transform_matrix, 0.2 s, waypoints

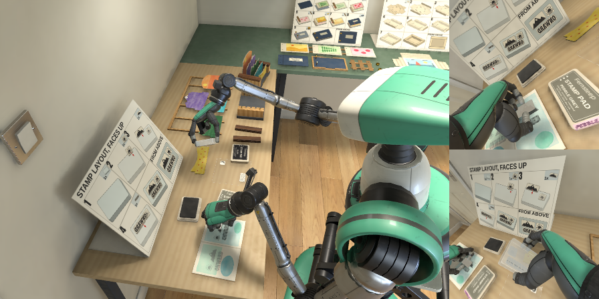R 634 -86 141, -42 55 -72, 90 37 -24, 56, tips 14 12 124, 24 82 125, 6 83 125, -10 43 56, -22 42 51. L 494 137 22, 0 -1 -100, -98 -21 1, 9, tips 18 -30 107, 18 -63 108, 6 -43 68, -10 -40 60, -21 -40 55. Base. Camera 262 630 878, 28 -66 -70, -92 -39 0
right matrix: -0.134 0.897 -0.421 0.634 0.750 0.369 0.549 -0.086 0.648 -0.242 -0.722 0.141; gripper: 0.056; thumb: 0.014 0.012 0.124; index: 0.024 0.082 0.125; middle: 0.006 0.083 0.125; ring: -0.010 0.043 0.056; little: -0.022 0.042 0.051
left matrix: 0.210 -0.978 -0.004 0.494 -0.978 -0.210 -0.007 0.137 0.006 0.006 -1.000 0.022; gripper: 0.009; thumb: 0.018 -0.030 0.107; index: 0.018 -0.063 0.108; middle: 0.006 -0.043 0.068; ring: -0.010 -0.040 0.060; little: -0.021 -0.040 0.055
base: 0.000 0.000 0.000

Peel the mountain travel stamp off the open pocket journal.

right matrix: -0.134 0.897 -0.421 0.634 0.750 0.370 0.549 -0.086 0.648 -0.242 -0.722 0.142; gripper: 0.041; thumb: 0.018 0.050 0.114; index: 0.023 0.064 0.123; middle: 0.005 0.064 0.120; little: -0.021 0.042 0.051
left matrix: 0.212 -0.977 -0.004 0.495 -0.977 -0.212 -0.007 0.137 0.006 0.006 -1.000 0.023; gripper: 0.000; thumb: 0.018 -0.036 0.104; index: 0.019 -0.056 0.105; middle: 0.006 -0.043 0.065; ring: -0.010 -0.040 0.058; little: -0.020 -0.040 0.054
